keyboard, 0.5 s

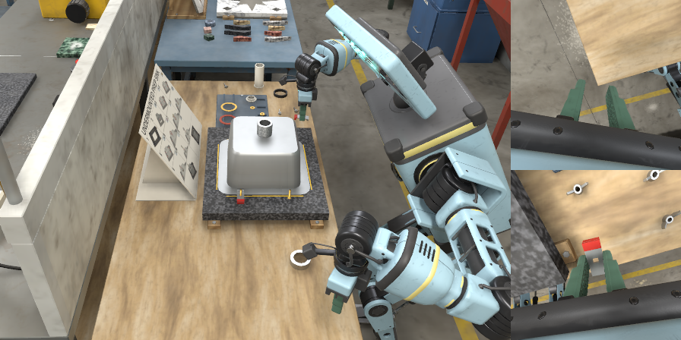R 210 1011 1565, 0 100 1, 6 -1 100, 21. L 214 886 641, 0 100 0, 50 0 87, 31. Base. Camera 1076, 2 63 77, 100 -3 0

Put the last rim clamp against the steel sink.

R> a16 r97 s99 q21 l1 x21
